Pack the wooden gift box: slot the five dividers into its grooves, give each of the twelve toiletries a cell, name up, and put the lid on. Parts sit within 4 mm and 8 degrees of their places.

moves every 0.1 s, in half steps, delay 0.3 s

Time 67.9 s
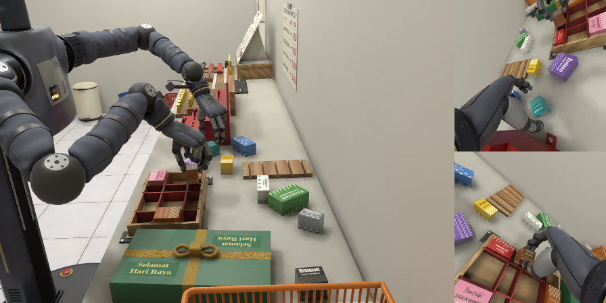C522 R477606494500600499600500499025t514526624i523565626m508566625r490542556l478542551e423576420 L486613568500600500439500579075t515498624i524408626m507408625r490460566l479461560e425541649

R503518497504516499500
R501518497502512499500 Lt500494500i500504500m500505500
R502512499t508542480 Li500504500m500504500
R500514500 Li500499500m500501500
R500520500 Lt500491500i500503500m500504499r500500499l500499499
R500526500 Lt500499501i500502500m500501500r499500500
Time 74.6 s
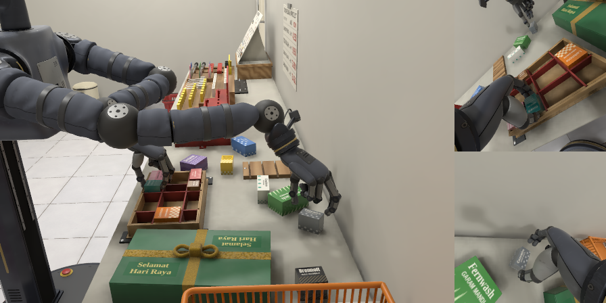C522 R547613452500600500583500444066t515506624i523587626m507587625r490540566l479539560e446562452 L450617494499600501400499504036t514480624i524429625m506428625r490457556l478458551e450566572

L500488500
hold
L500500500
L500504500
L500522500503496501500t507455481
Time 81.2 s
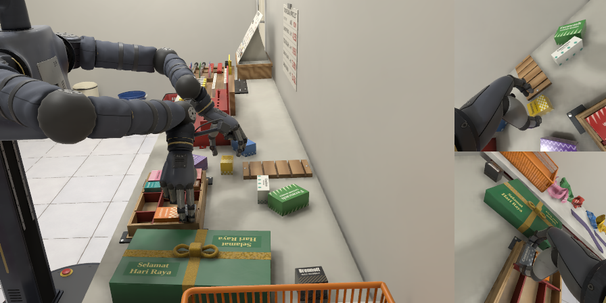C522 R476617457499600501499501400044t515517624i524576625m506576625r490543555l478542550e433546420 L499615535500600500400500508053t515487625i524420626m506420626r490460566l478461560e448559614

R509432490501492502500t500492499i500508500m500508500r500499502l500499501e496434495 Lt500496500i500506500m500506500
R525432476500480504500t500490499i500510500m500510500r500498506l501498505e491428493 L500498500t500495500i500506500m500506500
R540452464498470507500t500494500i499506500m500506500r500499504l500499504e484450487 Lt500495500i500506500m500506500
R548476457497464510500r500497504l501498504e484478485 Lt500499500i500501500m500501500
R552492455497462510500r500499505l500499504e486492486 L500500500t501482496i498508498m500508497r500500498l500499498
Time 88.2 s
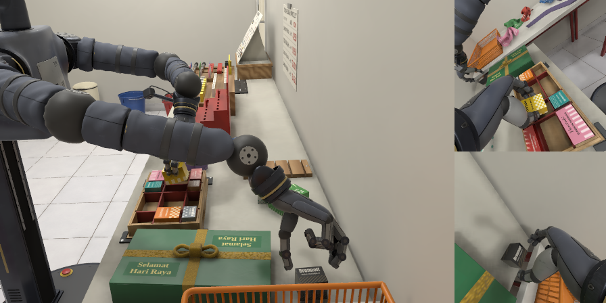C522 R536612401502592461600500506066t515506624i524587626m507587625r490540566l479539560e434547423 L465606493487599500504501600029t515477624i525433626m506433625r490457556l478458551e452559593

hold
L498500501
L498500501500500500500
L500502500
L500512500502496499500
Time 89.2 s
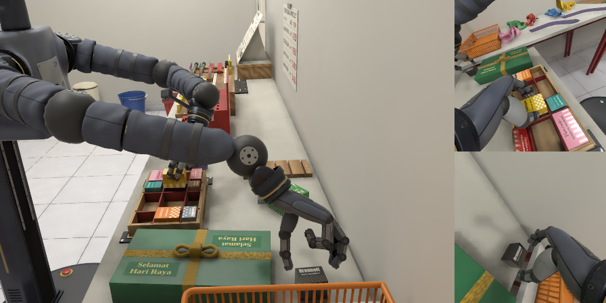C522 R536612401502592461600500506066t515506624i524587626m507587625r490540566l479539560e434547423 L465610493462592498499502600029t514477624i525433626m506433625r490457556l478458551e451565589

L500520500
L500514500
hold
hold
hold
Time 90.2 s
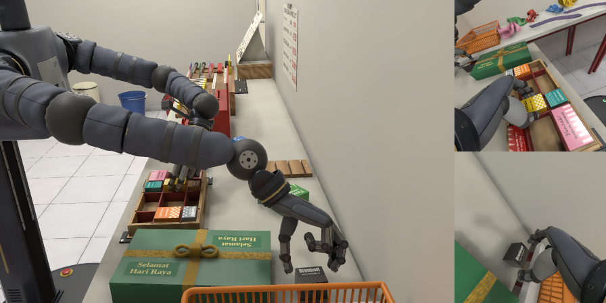C522 R536616401502592461600500506062t515508624i523585626m507585625r490540566l479539560e435548423 L465616493462593497499502600030t515478624i525433625m506433625r490457556l478458551e450568589

Rt500504500i500495500m500495500 L498430501t500503499i500496500m500496500e512460508
Rt500504500i500495500m500495500 L500410506500498500500t500506500i500492500m500491500r500500503l500502504
Rt500499500i500495500m500499500 L501402515502496499500t500503500i499494500m500494500r500501504l500501503
Rt501507499m500496499 L502404533500490496500r500502507l501502505
Rt502526495i499489498m499488497r500500498l500501498 L500414553500482494500t501498500r500501504
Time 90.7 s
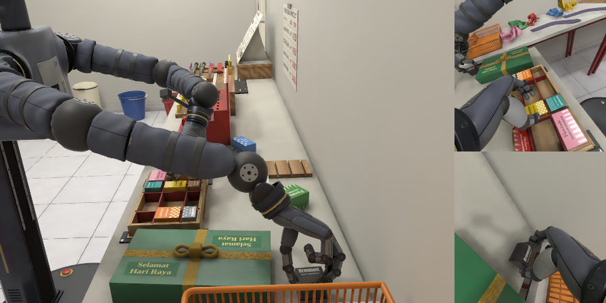C522 R536620401502592461600500506049t515515624i523579626m507578625r490540566l479539560e436552425 L465609493462593497499502600037t515482624i525429625m506429625r490457556l478458551e451564590

R498496501t504542487i498482495m499481493r500500497l501500497 L500432577502476493500r499499503l500500502e489452591
R499488503t504545484i498478494m499478492r500500497l501500497 L502448591503472490500r500500502l500500502e477452606
R498460501500498500500t504546482i498475493m499476491r500500497l501501497 L502462599504468488500r500500502
R494430502r500500497l501500498e485452476 L501468602505468490500l500500502
R483410511500492500500r500500497l500500498 L501470602505468490500r500501501
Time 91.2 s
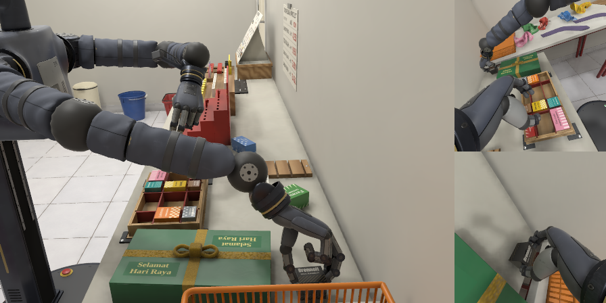C522 R536620401502592461600500506044t515517624i523576625m506576625r490540564l479539557e435552425 L466584507468595493483502599045t515483624i524423625m506423625r490458563l478460556e452551605

R466412523500484500500r500500497l500500498 L501472600505468490500r500501501l501500501
R444434533500474500500 L501472600507468491500r500501501
R430460541500466500500r500501497l500501498 L502470599507468491500l501500501
R423484545500464500500 L502470599507468491500
R422496548503464501500 L502470599509468490500e433476561
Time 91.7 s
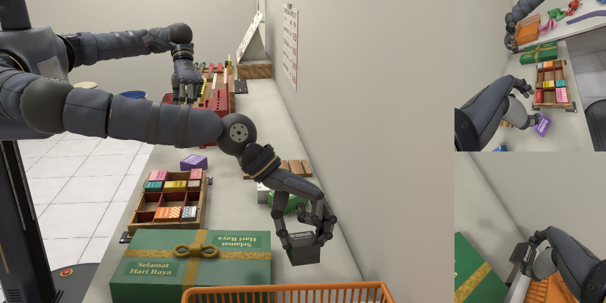C522 R531601405506592461599500515044t515517624i523576625m506576625r490540559l479540554e429540416 L467576534482598489454501589045t515483624i524423625m506423625r490460565l479461559e440542633

R422500548503462501500r499501499l500501499 L504472599510468492500e433478555
R422500548501462502500 L504472599510468492500e433484548
R422500548501462502500 L502472599511468494500e434486541
R424500547503462501500r500502499 L504472597512468493500
R424502547503464501500 L503476584511472494500
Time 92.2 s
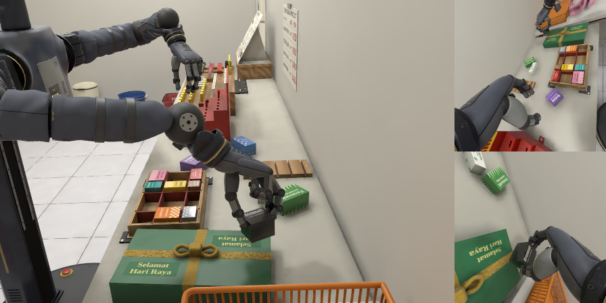C522 R511597417519592465588500547044t515517624i523576625m506576625r490541557l478541552e409537401 L468568561493599492429501571045t515483624i524423625m506423625r490460566l479460560e421537652

R424502547501464502500 L503480567507478495500
R423502545500462500500 L501488538506488498500
R423500545500462500500
R423502545501462502500 L500500500
R426502547501462502500
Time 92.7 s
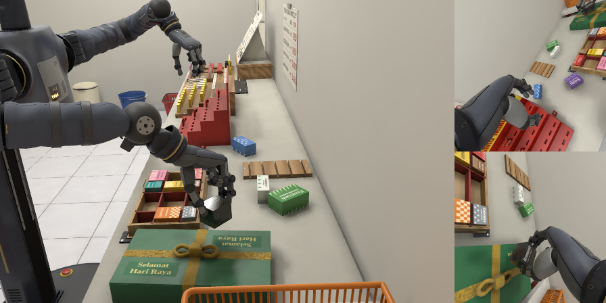C522 R493597429528592472570500572044t515517624i523576625m506576625r490543556l478541551e392539394 L469562582500600499414501552045t515483624i524423625m506423625r490460566l479460560e406535661

R426500547501462502500
R424500547501464502500
R423502545501464502500
R425504545503462501500
R426512547503462501500
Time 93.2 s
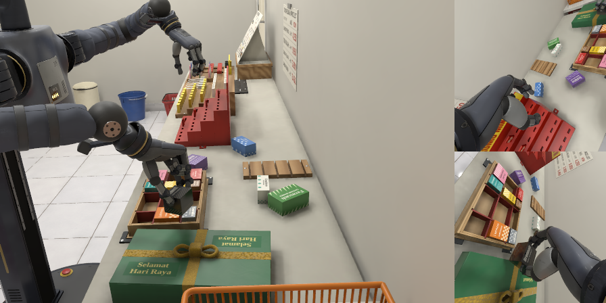C522 R471597443537592485538500593044t515517624i523576625m506576625r490543556l478541551e379541391 L469561584500600500414500550045t515483624i524423625m506423625r490460566l479460560e405535661

R429524543500464500500
R448540532500474500500
R471552519501486502500
R488538509501494502500
hold
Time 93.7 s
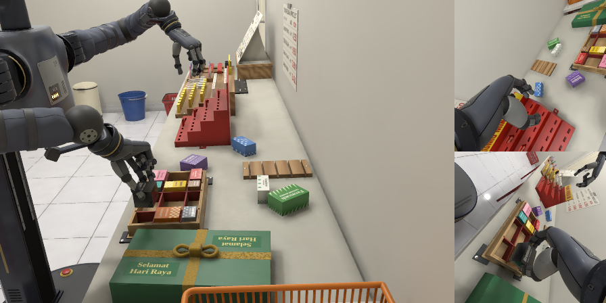C522 R453600455540592497508500600044t515517624i523576625m506576625r490543556l478541551e369542390 L469562584500600500414500550045t515483624i524423625m506423625r490460566l479460560e405535661

hold
hold
R500512500 Lt500509500i500492500m500492500
R502526499501500502500 Lt500513500i500487500m500487500
R502528499
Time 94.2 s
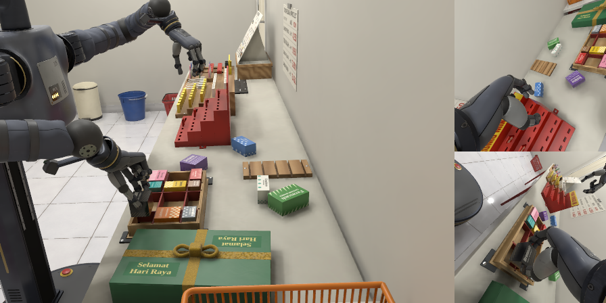C522 R449607458539592499501500600044t515517624i523576625m506576625r490543556l478541551e370543390 L469562584500600500414500550045t515483624i524423625m506423625r490460566l479460560e405535661

R500524500
R498526501
R498528501t504545482m500477492
R500520500
hold
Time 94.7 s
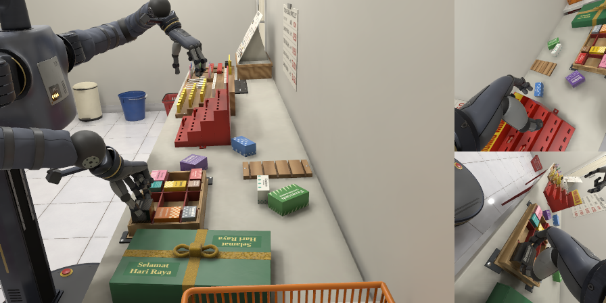C522 R449613458538592500501500600044t515517624i523576625m506576625r490543556l478541551e372543390 L469562584500600500414500550070t515496624i524411626m506410625r490460566l479460560e405535661

hold
hold
R500498500t502525494i499487498m499488497
R500496500t501500500i499500500m500499500
R500496500t500499500i500502500m500501500
R501490504t500498500i500503500m500503500
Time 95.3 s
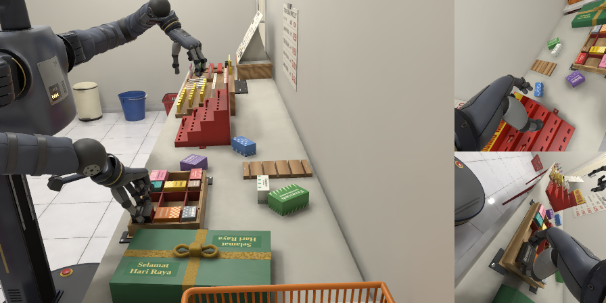C522 R449617458538592500501500600044t514517624i524576625m507576625r490543556l478541551e373543391 L469562584500600500414500550070t515496624i524410626m506410625r490460566l479460560e405535661

R508468516499504503500t500498500i500504500m500504500
R519450534498508507500t500492500i500507500m500508500r500499502l500499502
R535460562500514513500t500493500r500500504l500499504 L500500500
R551478586502522516500t500496500i500503500m499503500r500499504l500499503
R557492596502526518500t501500500l501499505e631492533
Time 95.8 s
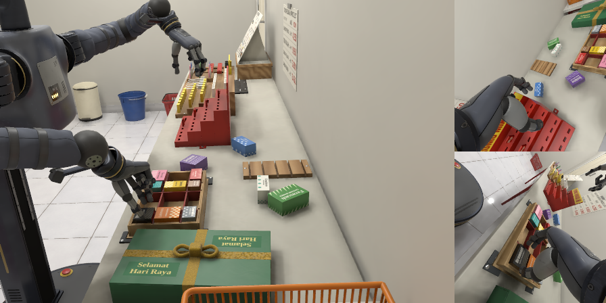C522 R450612460537593499503500600052t515513624i524580625m507580625r490543556l478541551e374543391 L469561584500600500414500550070t515496624i524410626m506410625r490460566l479460560e405535661

R556496599503526520500r500497504
R556498599505526519500t500501500m500499500r500498504l501499504
R555500597507526519500t500501500r500499505l500500502
R555500597506526517500r500500502l500500501
R555500597506526517500r500500502e594500576
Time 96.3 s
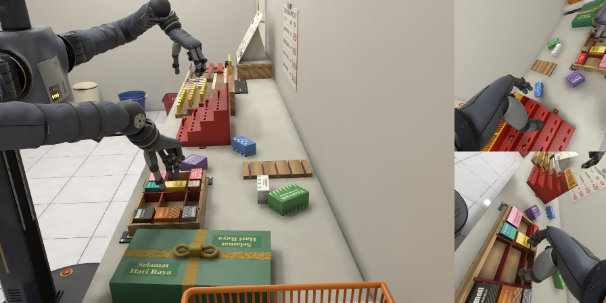C522 R464607483520598494524501597062t515508624i524584625m506585625r490540562l479539558e402542397 L470562584500600500414500550070t515496624i524410626m506410625r490460566l479460560e405535661

R557500596508526516500e585498580
R556500594510526516500
R556500594510526516500
R556500594510526516500
R556500594512526515500e548514585
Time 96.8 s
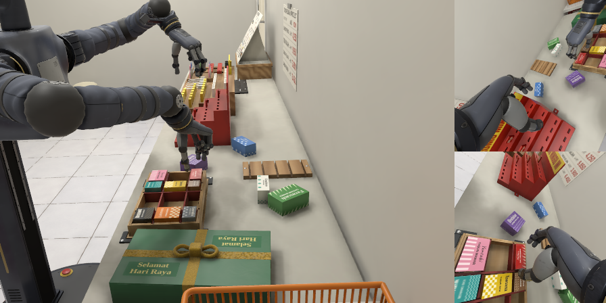C522 R478608510503600498546501589061t515509624i524584625m506584625r490540566l478539559e430542417 L469562584500600500414500550070t515496624i524410626m506410625r490460566l479460560e405535661

R555502593514526514500e543514589
R555502593514526514500e538512591
R555502593514526514500
R556498594515526512500
R555502593515526512500
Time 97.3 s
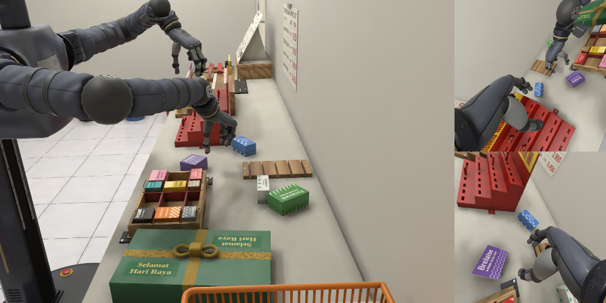C522 R493608536488599509566501575061t515509624i524584625m506584625r490540566l479539559e445545440 L469562584500600500414500550070t515496624i524410626m506410625r490460566l479460560e405534661

R555506591515526512500
R554508589516524509500e505520605
R544520573513520506500
R531530550510516503500
R517524524507510502500
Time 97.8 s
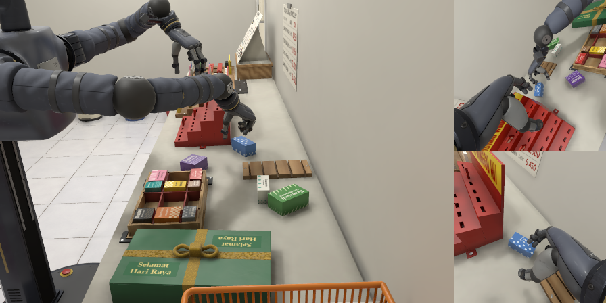C522 R507608562480594526581501558061t515509624i524584625m506584625r490540566l479539559e451551467 L469561584500600500414500550070t515496624i524410626m506410625r490460566l479460560e405535661

R508510505
hold
hold
hold
hold
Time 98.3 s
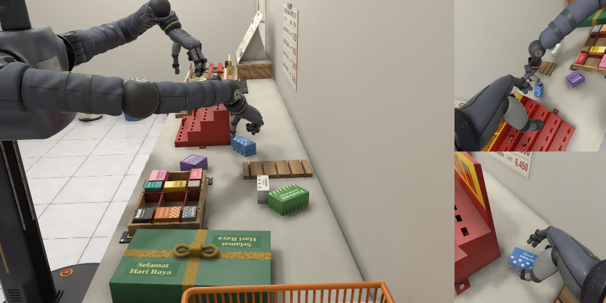C522 R513612572480592534586500550061t515509624i524584625m506584625r490540566l479539559e450556482 L469562584500600500414500550070t515496624i524410626m506410625r490460566l479460560e405535661

R501526497t500505500i500495500m500495500
R500550496
R499544498t500505500i500495500m500495500
R500520500t500504500i500495500m500495500
Rt500504500i500495500m500495500
Rt500504500i500495500m500495500
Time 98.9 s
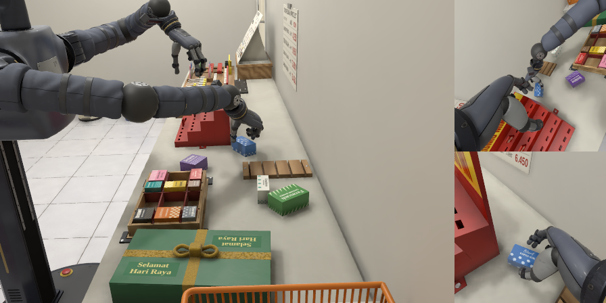C522 R513616571480592534586500550056t515511624i524582626m506582626r490540566l479539559e449559483 L469561584500600500414500550070t515496624i524410626m506410625r490460566l479460560e405535661

Rt500504500i500494500m500495500
Rt500504500i500495500m500494500
Rt500501500i500499500m500499500
Rt501518496i499492498m500492497r500500498l500500499
R499498498t503535489i498484495m499485493r500500497l501500497
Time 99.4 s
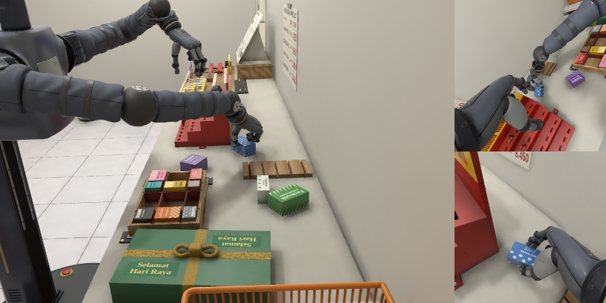C522 R513620571480592534586500550042t515517624i524574626m506574626r490540566l479539559e449561484 L469561584500600500414500550070t515496624i524410626m506410625r490460566l479460560e405535661

R499488498t505546482i497478493m499479491r500500497
R498458494500502500500t505544482r500500497l501501497
R491430486t505545481i498476492m500477491r500500497
R477424460500506500500r500500497l500500498e515438426
R459436434500510500500t504544481r500500497l500500498
R445462416500514500500
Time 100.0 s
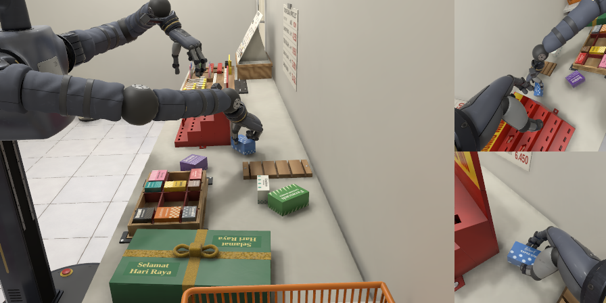C522 R513616571480592534587500550037t515520624i523572625m506572625r490540563l479540556e449559482 L470562584500600500414500550070t515496624i524410626m506410625r490460566l479460560e405535661

R438484408501514502500i497476493r500501497l500501498
R436496406499514503500
R436498406499514503500e471482398
R436500406501514502500t506544481r500501499l500501499e463490401 Le504506499
R437500404501514502500e456496403
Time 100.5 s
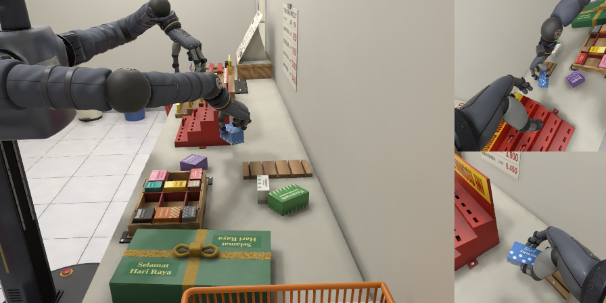C522 R501603554485592536591499541037t515520624i525571625m507572625r490540559l479540553e450545456 L469562584500600500414500550070t515496624i524410626m506410625r490460566l479460560e405535661

R437502404499514503500 Le498494501
R437504404498514501500r499501499l500500499
R438500406500514500500
R438502406501514502500
R438502406499514503500
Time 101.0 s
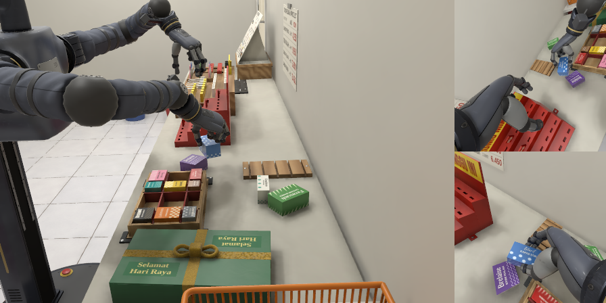C522 R485603528489592538596500528037t515520624i525571625m508572625r490541557l478542552e439542429 L469562584500600500414500550070t515496624i524410626m506410625r490460566l479460560e406536661

R438502406499514503500
R438502406498514501500
R437502404498516501500t507545481r500501500e390494434
R437504404499516503500
R441506409501514502500
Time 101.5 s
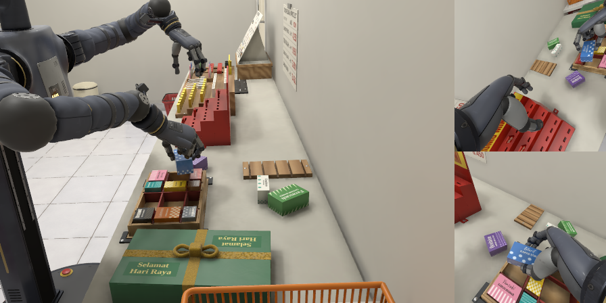C522 R468603503495592539599500515037t515520624i525571625m508572625r490542556l478542551e418544406 L470562584500600500414500550070t515496624i524410626m506410625r490460566l479460560e405535661

R449518425500510500500
R463524445498508501500
R481518473
R495508491
hold
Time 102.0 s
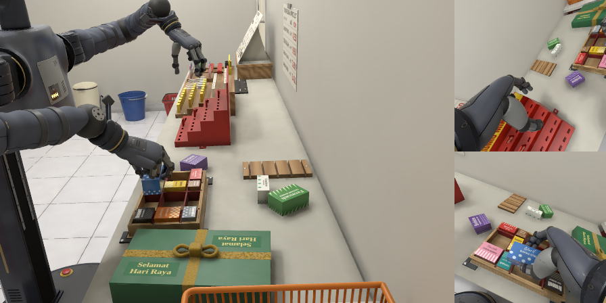C522 R452605479500592539600500501037t516520624i525571625m508572625r490543556l478542551e386544392 L469561584500600500414500550070t515496624i524410626m506410625r490460566l479460560e405535661

hold
R502512499503502501500
R504526500504502500500
R504528500
R502524499
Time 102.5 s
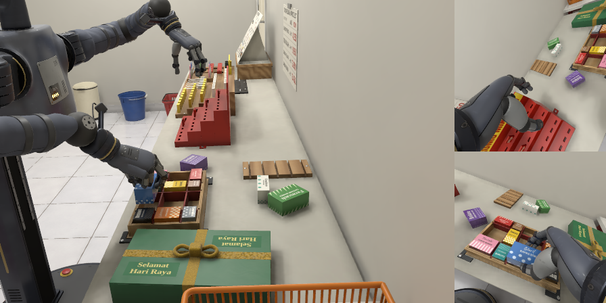C522 R450607476500592539600500499037t516520624i525571625m508572625r490543556l478542551e381544391 L469562584500600500414500550070t515496624i524410626m506410625r490460566l479460560e405535661

R500526500
R498528501
R498520501
hold
hold
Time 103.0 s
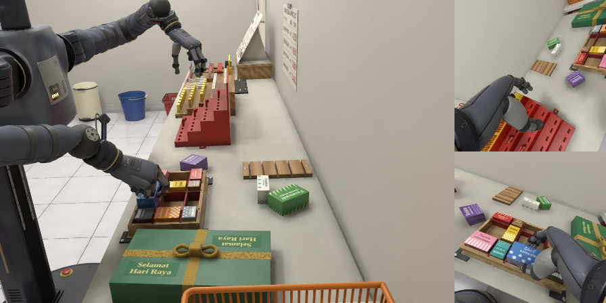C522 R450614476500591540600501498037t516520624i525571625m508572625r490543556l478542551e384546392 L469561584500600500414500550070t515496624i524410626m506410625r490460566l479460560e405535661

Rt505535488i497482495m498483494
R502498499t502513498i499494499m499494499
R502496499t500499500i500501500m500501500
R504490499t499498500i500502500m501502500
R512470504498500501500t499498500i500503500m501503500
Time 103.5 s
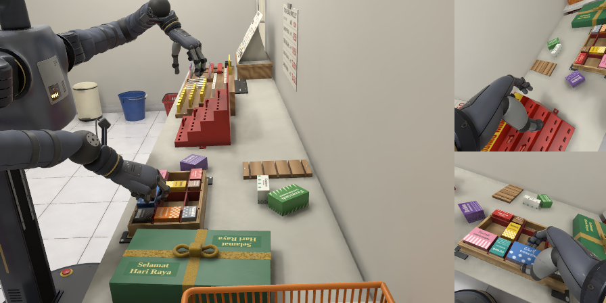C522 R450617476500591540600500498037t517520624i525572625m507572625r490543556l478542551e384546392 L469561584500600500414500550070t515496624i524410626m506410625r490460566l479460560e405535661

R529452509496500501500t500497500i500504500m500504500
R559460516490502502500t499493500i500507500m499508500r500499502l501499504e565488514
R586478524485502499500t499496500i499505500m499505500r500498506l500499503e600488529
R598490528483502500500r500499504l501498506
R600496527483502500500t499501500l500500503
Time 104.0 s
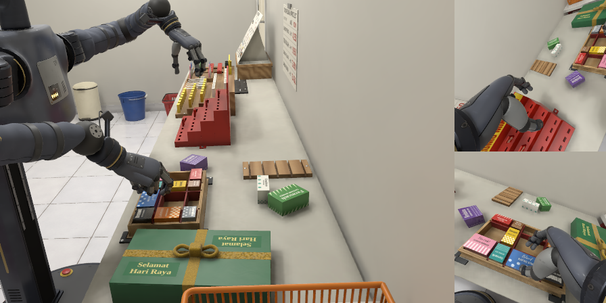C522 R453611476500592539600501498044t516516625i525575626m508575626r490543556l478542551e386545392 L469561584500600500414500550070t515496624i524410626m506410625r490460566l479460560e405535661

R598498528483502500500r500500502l500500503
R597498526485502499500t500501500l500500502
R599498525485502499500r500500502e582488561
R599498525482502498500r500500502e579486569
R598498528482502498500r500500502l501500501e574486575
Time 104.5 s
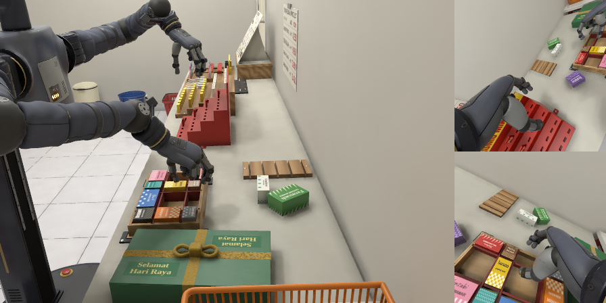C522 R479608483500597525600501496053t515513625i524580626m507580626r490541561l478540557e413543403 L469561584500600500414500550070t515496624i524410626m506410625r490460566l479460560e405535661

R598500528483502500500r500500502
R597504526483502500500
R594510525484502497500r500499501l500499501
R573522520489502498500r500499501
R550530514491502499500
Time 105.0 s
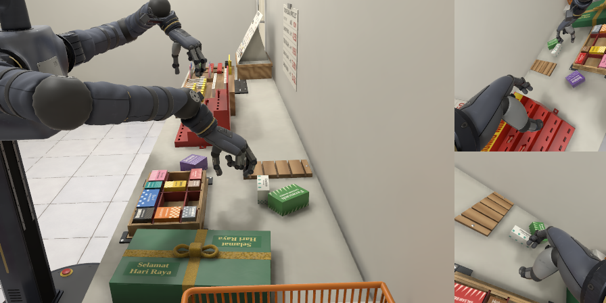C522 R505608489499600510600501495053t515513625i524580626m507580626r490541565l479540559e434540422 L469562584500600500414500550070t515496624i524410626m506410625r490460566l479460560e405535661

R525522504
R506510500
hold
hold
R500522500t500504500i500495500m499495500e501506504
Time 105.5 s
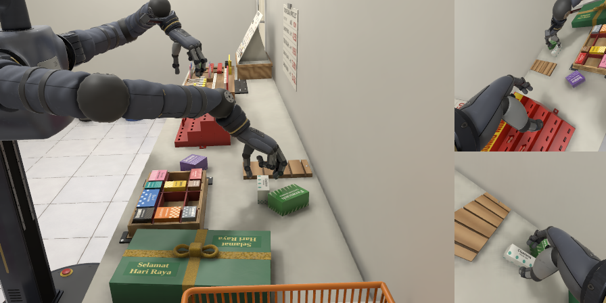C522 R523613494499600500600501493053t515513625i524580626m507580626r490540566l478539560e444543438 L470562584500600500414500550070t515496624i524410626m506410625r490460566l479460560e405535661

R500540500500498500500t500505500e503512508
R498534501t500505500i500495500m500495500
R499518498t500505500i500494500m500495500
R499506498t500504500i500494500m500495500
Rt500505500i500494500m500494500
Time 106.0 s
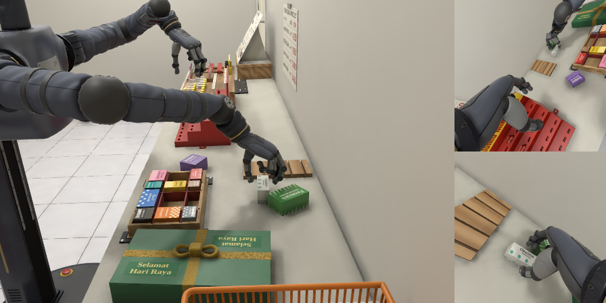C522 R523617494500600500600500494046t515516625i524577626m506577626r490540566l478539560e444545439 L469561584500600500414500550070t515496624i524410626m506410625r490460566l479460560e405535661

Rt500505500i500494500m500494500
Rt500505500i500494500m500494500
Rt500505500i500493500m500494500
Rt500509498i499495498m500496498
Rt502527492i498488496m500489495r500500498l501501498
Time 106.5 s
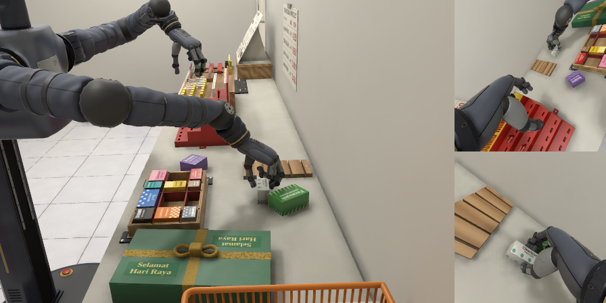C522 R522620493500600500600500494031t515523625i524568626m506568626r490540566l478539560e444546439 L469562584500600500414500550070t515496624i524410626m506410625r490460566l479460560e405534661

Rt505542481i497481492m499482491r500500497
R500496500t506545478i497477491m499479490r500500497l501500497
R500488500t506545478i496476490m499478489r500500497l501500497
R495462498r500500497
R487436494r500500497l500500498
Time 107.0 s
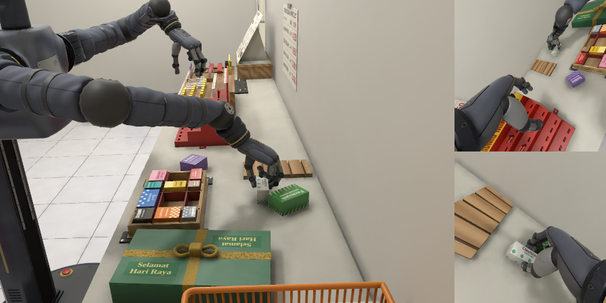C522 R522620493500600500600500494025t515526624i524565625m507566625r490540564l479540558e444546439 L469562584500600500414500550070t515496624i524410626m506410625r490460566l479460560e405534661

R464426488r500500497l500500498
R438436476500498500500e468460443
R418458468500496500500r500501497l500501498e459468434
R406482464e451482431
R403496461501496502500e448494434
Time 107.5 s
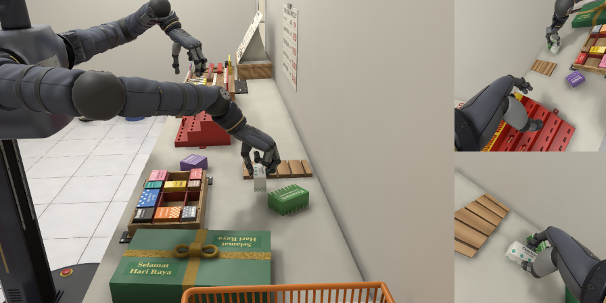C522 R519608492500600500600500494025t515526625i522565625m509566625r490540560l479539554e442540434 L470562584500600500414500550070t515496624i524410626m506410625r490460566l479460560e405534661

R401500462m496477489r500501499l500501499e441494432
R401502462501496502500
R406508464
R423518471498498501500i499476491r499501499l500501499
R443526478
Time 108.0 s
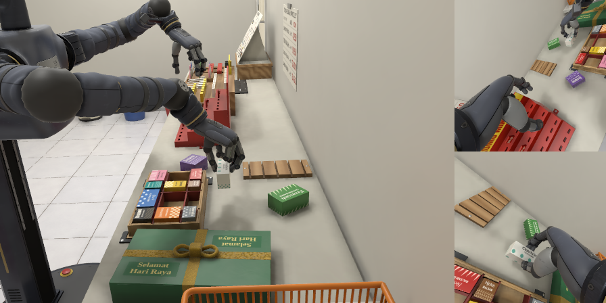C522 R495602483501600500600499497025t515526625i522565625m510565625r490541557l478541552e428535416 L470561584500600500414500550070t515496624i524410626m506410625r490460566l479460560e405535661

R471520490
R490508497501498502500i494479492m493476488r500501500
hold
Rt510545477i494480492m493475487
hold
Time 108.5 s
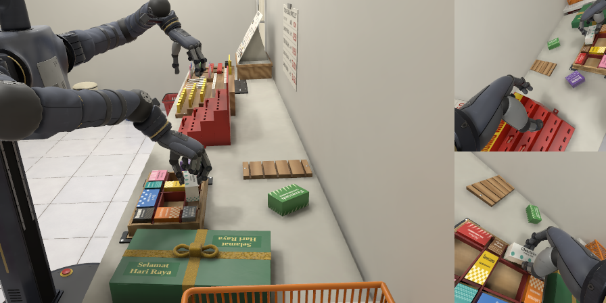C522 R477606476501600500600499499024t514526625i528563625m512566625r490542556l478542551e417539406 L469561584500600500414500550070t515496624i524410626m506410625r490460566l479460560e405535661

R500496500m496476488
R500492500500502500500i496477491m501480490
R500496500500510500500m502482492
R502502499499520503500
R504504499499524503500t502545478m500481491e524494519
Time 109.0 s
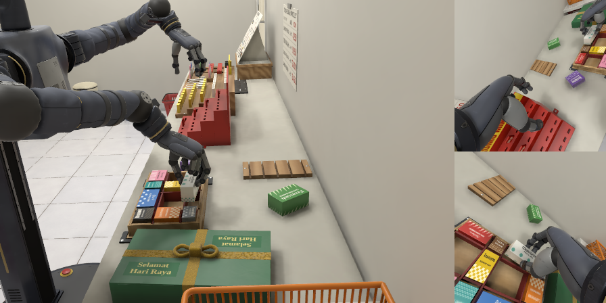C522 R477606476500600500600500499024t519525625i525565626m503563625r490543556l478542551e416538405 L469561584500600500414500550070t515496624i524410626m506410625r490460566l479460560e405535661

R504504499498522501500
R500504500498514501500
R498502501
Rt501545478m501480490
hold
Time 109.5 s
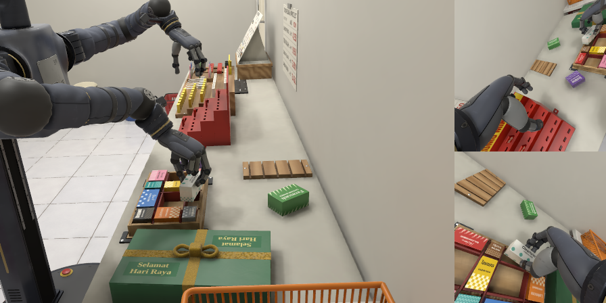C522 R477606476499600499599501483024t519526625i525565626m504564625r490543556l478542551e420538408 L470561584500600500414500550070t515496624i524410626m506410625r490460566l479460560e405534661

R500498500
R500494500
R500492500500498500500
R500496500502486499500
R500502500502472499500
